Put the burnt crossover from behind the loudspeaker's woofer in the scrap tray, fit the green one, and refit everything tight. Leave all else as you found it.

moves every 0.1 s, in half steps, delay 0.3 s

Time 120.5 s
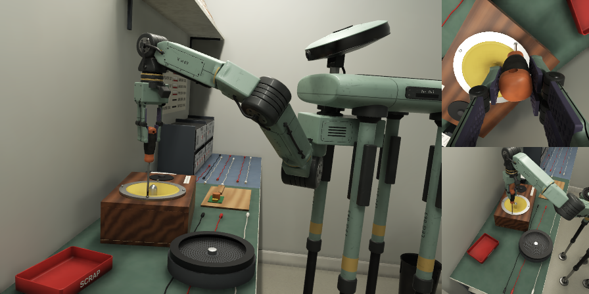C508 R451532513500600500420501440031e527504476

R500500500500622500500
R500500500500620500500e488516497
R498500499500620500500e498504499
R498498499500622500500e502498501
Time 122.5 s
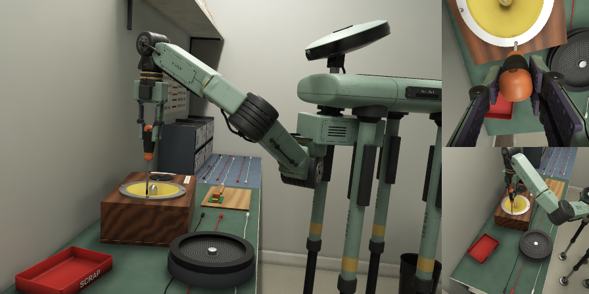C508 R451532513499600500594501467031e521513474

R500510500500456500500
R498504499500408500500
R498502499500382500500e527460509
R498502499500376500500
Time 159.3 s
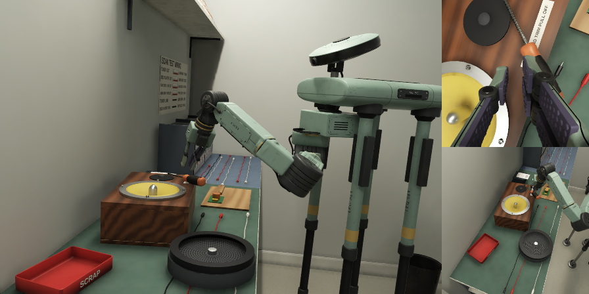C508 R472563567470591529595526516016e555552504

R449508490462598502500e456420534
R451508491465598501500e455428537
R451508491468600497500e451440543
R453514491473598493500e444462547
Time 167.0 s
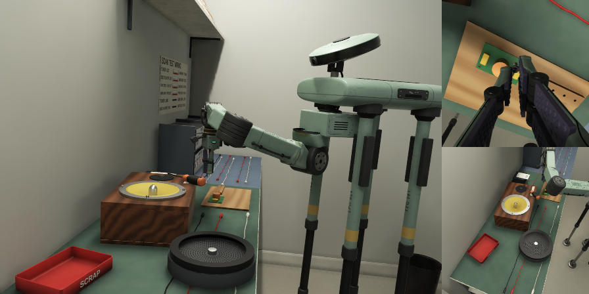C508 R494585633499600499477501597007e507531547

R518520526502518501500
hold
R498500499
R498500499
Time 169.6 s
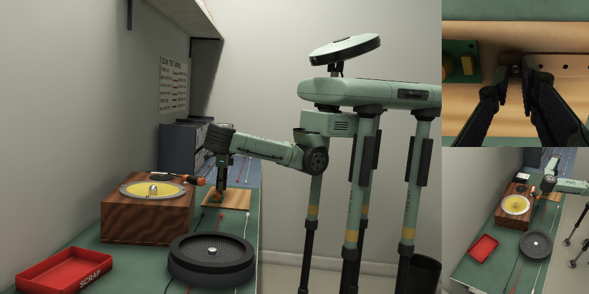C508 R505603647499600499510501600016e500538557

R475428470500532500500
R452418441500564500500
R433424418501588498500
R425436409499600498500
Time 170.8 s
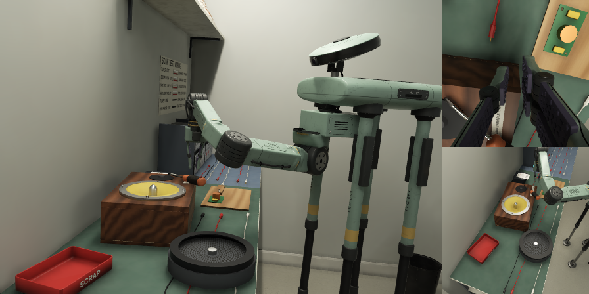C508 R473571608501600501600499497015e513542534

R428472412499598502500e517466490
R425470409499600502500e511466499
R425470411499600502500
R429474417499594502500e494482513
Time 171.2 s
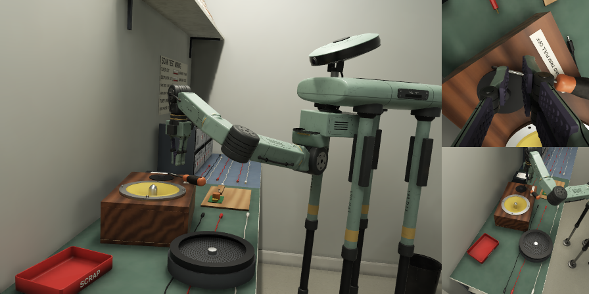C508 R460565592501600501580500440015e517538531

R442478430498578501500e498468516
R456482447498558501500e505460514
R478490475498530501500e504472509
R493498494499510502500
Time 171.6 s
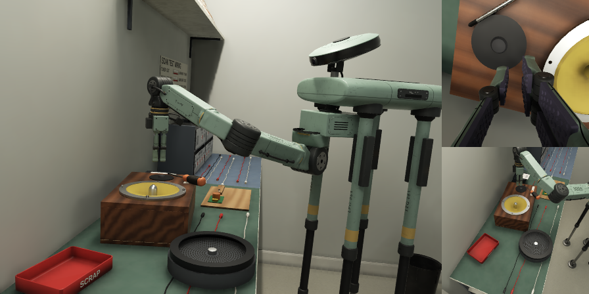C508 R445559574501600501525501403015e517533531

hold
hold
B501501500
B502505498
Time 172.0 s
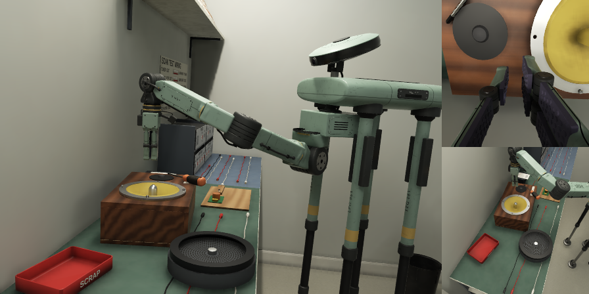C508 R441558569501600501505501400015e518527533

B505511496
B508518494
B511524492
R498502499 B513529489
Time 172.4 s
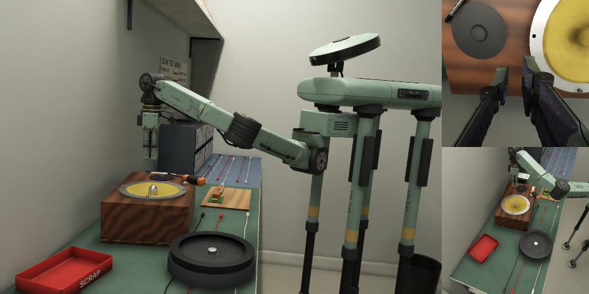C508 R441558569500600500505500400015e517528532

B515534487
B517537486
B519541485
B520542485
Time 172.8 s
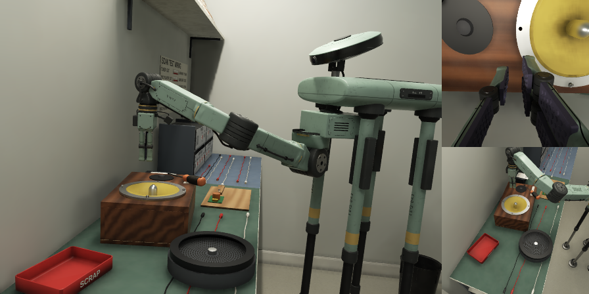C508 R438558563500600500503500400015e515528526

B520543484
B520543484
B519542485
B518539486
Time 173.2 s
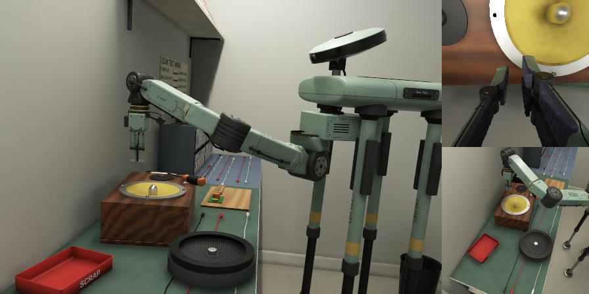C508 R433558553500600500499500400015e508528513

B516535487
B515532488
B513527490
B510522492
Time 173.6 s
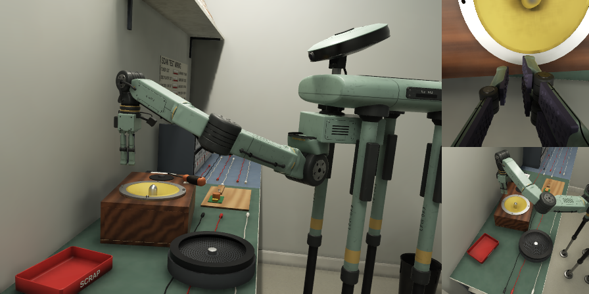C508 R428558543500600500494500400015e499528498

B507515494
B503508497
hold
hold
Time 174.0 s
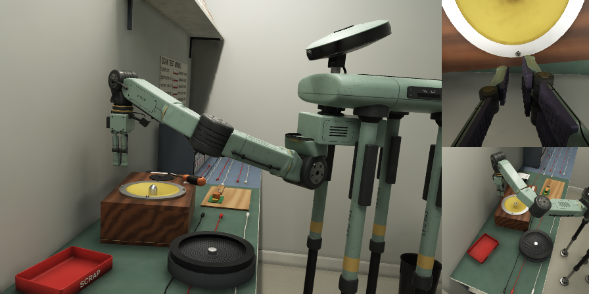C508 R424558537501600501491501400015e495528491

hold
hold
hold
R500522500500504500500e504500493
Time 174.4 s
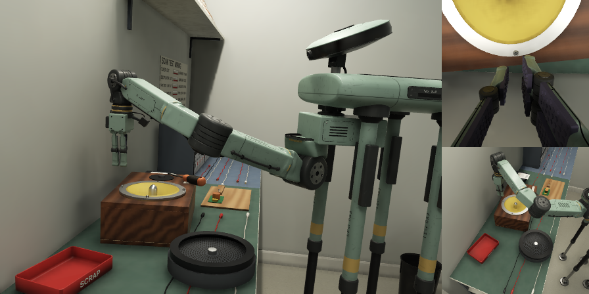C508 R424558537500600500491501400015e495528490

R500544500500506500500e508500488
R499552498500506500500e509508484
R499542498500504500500
R500524500
hold
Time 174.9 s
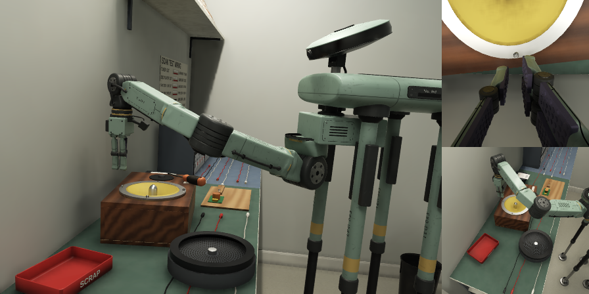C508 R424562537501600500489500401015e496528489

hold
hold
R500516500
R500530500
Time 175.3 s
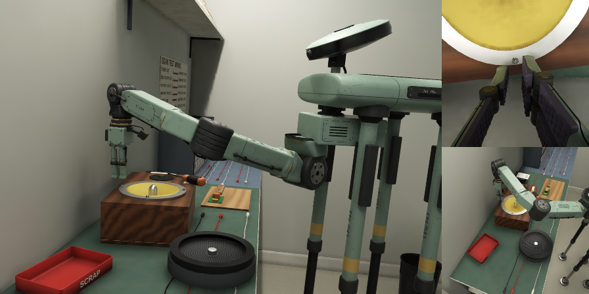C508 R424568537501600500487500401015e496530488

R501536498
R501528498
R501516498
R500506500
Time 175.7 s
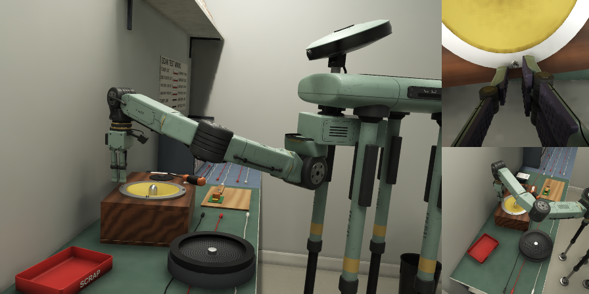C508 R424572537501600500487500401015e496531487

hold
R499500502500502500492
hold
hold
hold
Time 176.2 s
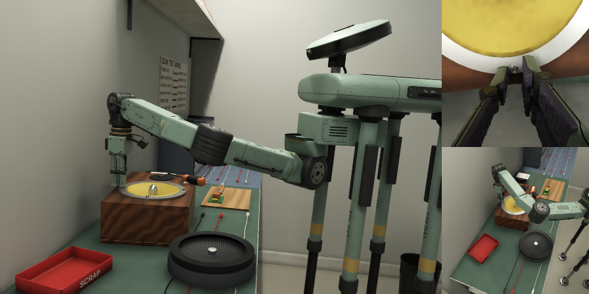C508 R424575537501600500487500401015e496533486

hold
hold
R501500498500500500497
hold
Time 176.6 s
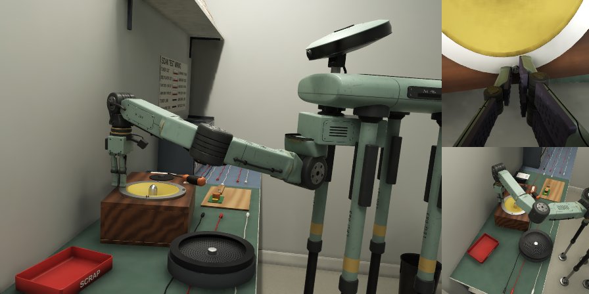C508 R424575537501600500486500401008e496533486

hold
hold
hold
R499500496500452500500
R500500494500406500500
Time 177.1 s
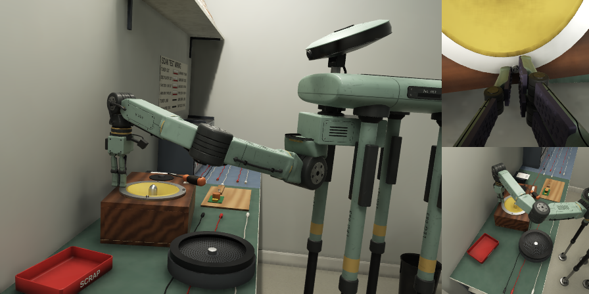C508 R424575537501600500486500401007e496533486

R502500492500382500500
R502500492500382500500
R504500493500380500500
R503500495500378500500
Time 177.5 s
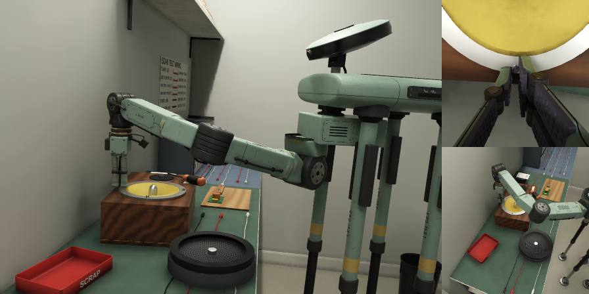C508 R424575537500600501528501404007e497531485

R505500495500380500500
R505500495500380500500
R507500498500380500500
R506500500500380500500
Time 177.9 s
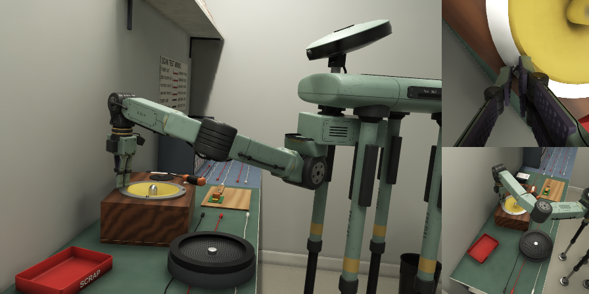C508 R425575536500600501590501457007e499528484

R506500502500378500500
R506500502501378498500e503488503
R503500503500382500500e502496501
R503500503500380500500
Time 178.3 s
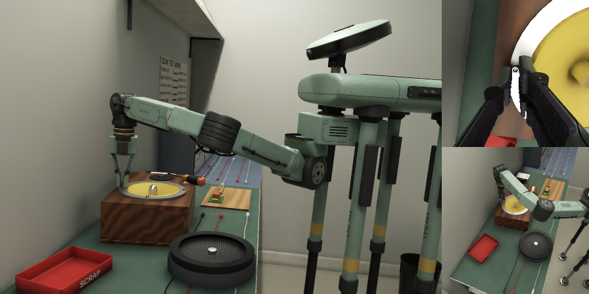C508 R427575536499600500592501539007e501523484

R503500505500380500500e497500503
R501500504500380500500
R499500504500380500500e497498505
R499500504500380500500e493506504
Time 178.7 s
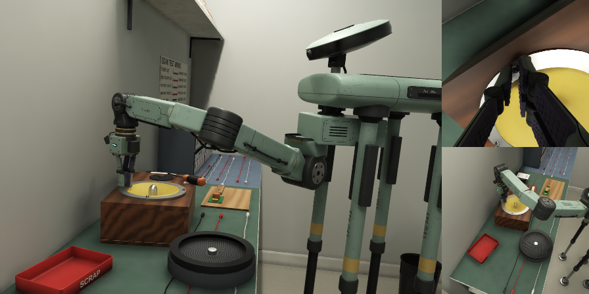C508 R427575537499600500533500594007e501522485

R497500503500378500500
R497500503500380500500
R495500503500380500500e494502507
R493500502500382500500
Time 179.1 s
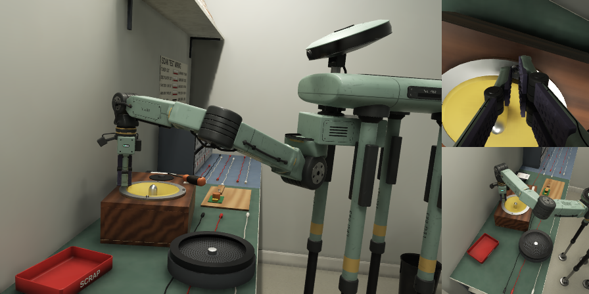C508 R427575538500600499451500587007e501522486

R494502500500382500500
R494500498500390500500e499484510
R496496499500426500500
R498494499500468500500
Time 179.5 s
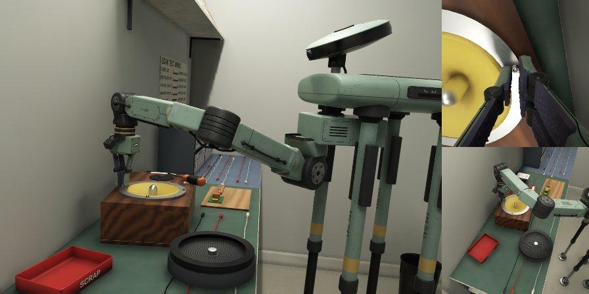C508 R426575539500600500402500521007e500521488

hold
hold
hold
hold
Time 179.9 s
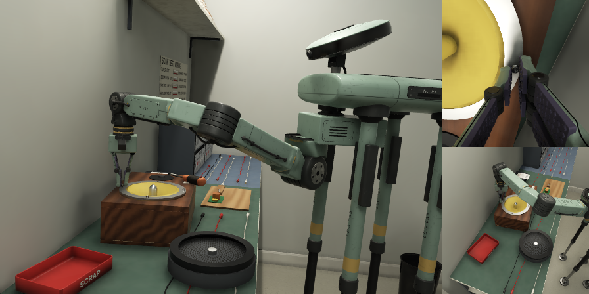C508 R426574538500600500402500478007e500519488

hold
hold
hold
R499500502
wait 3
R500480500
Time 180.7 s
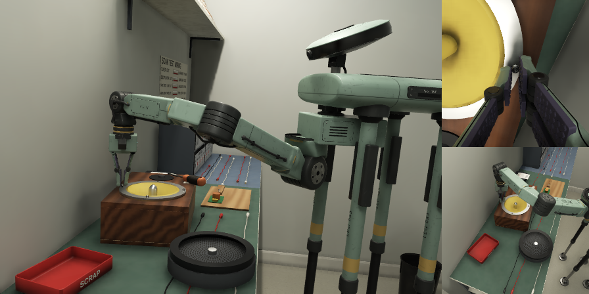C508 R426574539500600500402500478007e500519489

R502456501
R506424508500504500500e497490512
R517412521500510500500e496490515
R539440556500528500500
R564482592500544500500
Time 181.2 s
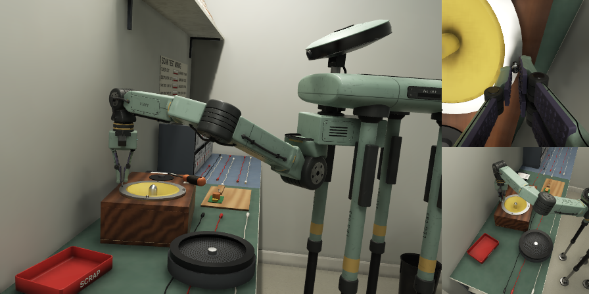C508 R425570539500600500402500478007e500517489

R579510615498554499500
R580516617498554499500
R581518615501554498500
R581520615501554498500
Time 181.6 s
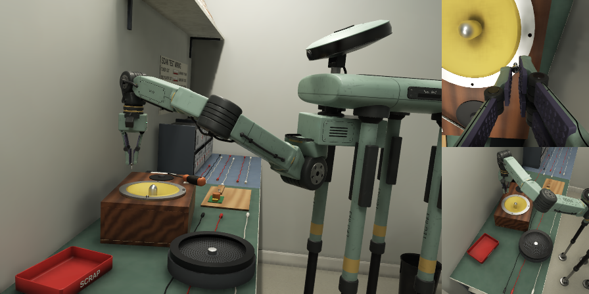C508 R435558552500600500400500500007e500515493

R581520615501554498500
R579518613502552499500e467512553
R581520615502554499500e464516563
R579520613501554498500
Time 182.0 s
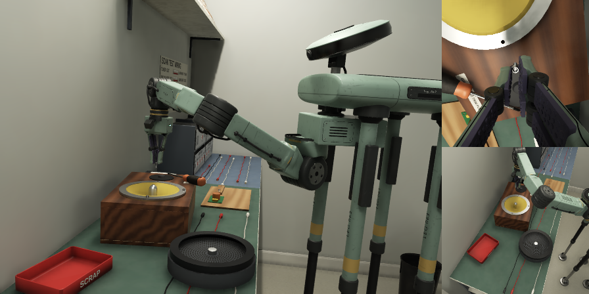C508 R451562576500600499407500538007e495515501

R577520612500552500500
R579522613502552501500
R577528612502552499500
R576534610501552498500
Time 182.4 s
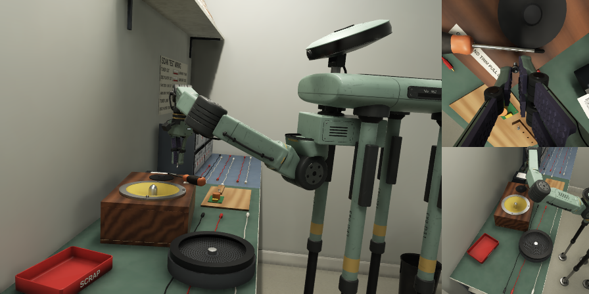C508 R467566599500600499428501570007e488517516

R575540607500552500500
R576544610502552501500
R576548610502550501500e495536611
R573550605501548498500
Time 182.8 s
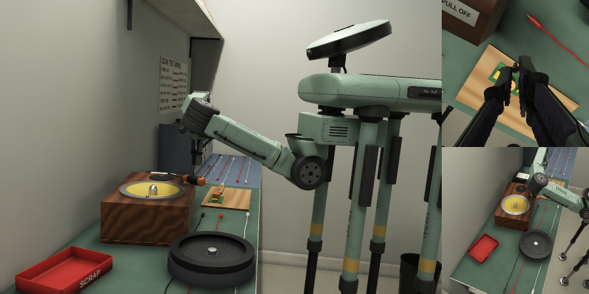C508 R483572622500600499459501591007e484520536

R568556599502546499500
R559564587502540501500
R539568556502526501500
R516562525502512501500
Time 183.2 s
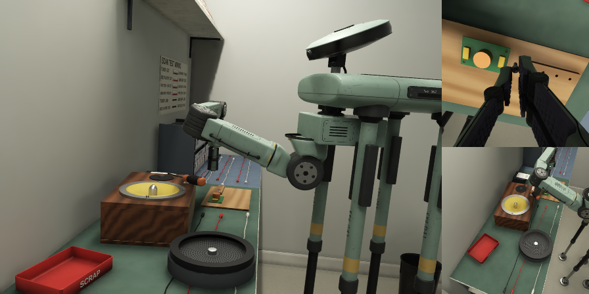C508 R498582645500600498494502600007e485527559

R500538506
R498514499
hold
hold
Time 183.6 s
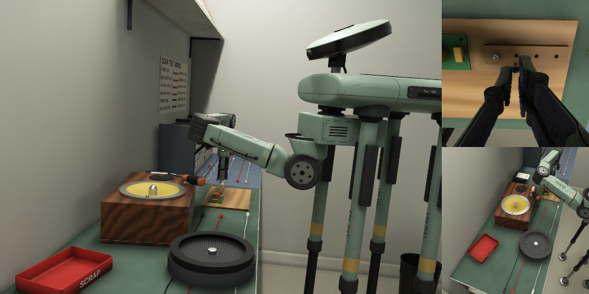C508 R506595655500600499510501599007e486534567

hold
hold
R498512499
R498526499
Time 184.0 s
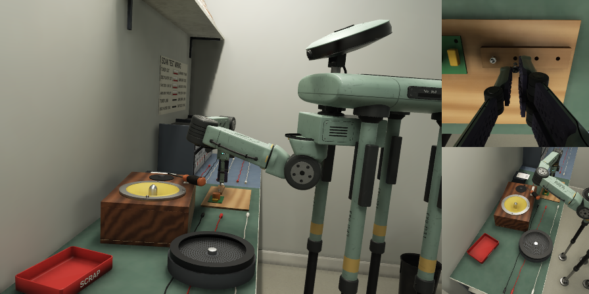C508 R505596655499600500510500600007e485534567

R498528499
R499520502500502500500
R500510500
R500506500
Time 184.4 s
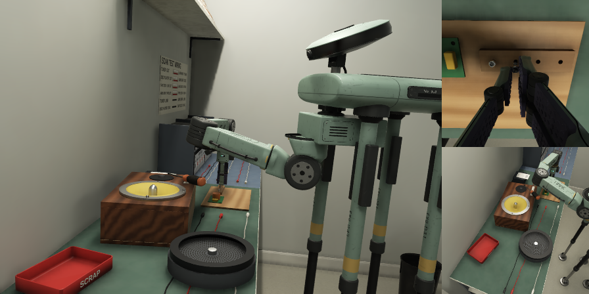C508 R505599655500600500510500600007e485535567

hold
hold
R500506500
R500510500
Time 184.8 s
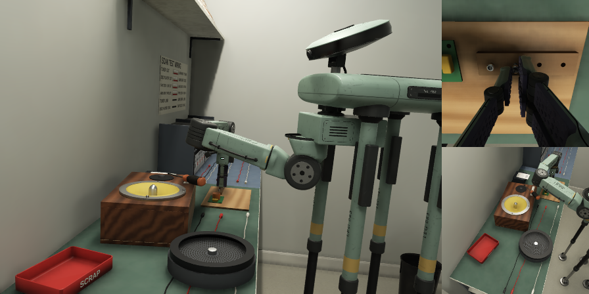C508 R505601655500600500511500599007e485536567

R500510500
R500506500500500500508
hold
hold
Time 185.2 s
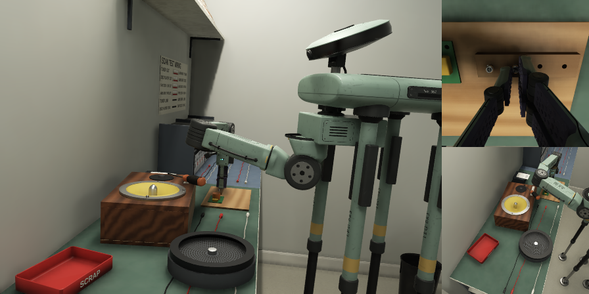C508 R505603655500600500511500599007e485537567

hold
hold
hold
R500468500
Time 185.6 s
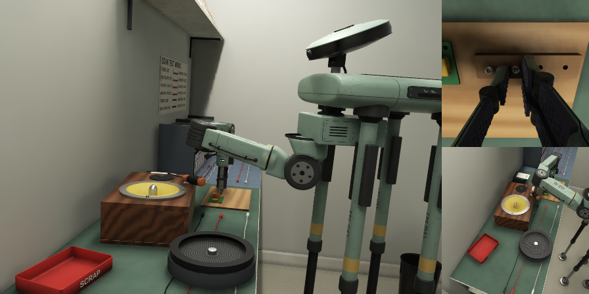C508 R505603655500600500511500599015e485537567

R500436494500504500500
R490416466500530500500
R480422430500560500500
R469432399500588500500e477488401
R467446383498602499500e477502386
